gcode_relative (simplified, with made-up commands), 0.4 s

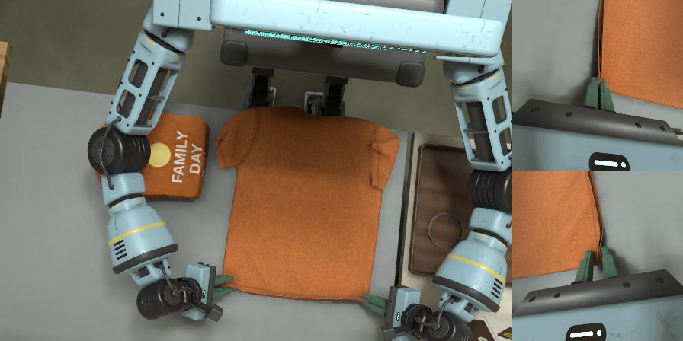R 612 -128 820, -12 57 -81, 99 -1 -15, 17. L 610 198 825, -12 -58 -81, -99 1 14, 2. Base. Camera 476 -81 2002, -11 -1 -99, -12 99 0

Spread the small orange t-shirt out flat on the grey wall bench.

T1 G91 G1 X3.6 Y0.0 Z2.3 A0.0 B-0.2 C0.5 S24.6
T2 G91 G1 X0.0 Y0.0 Z0.0 A0.0 B0.0 C0.0 S0.0
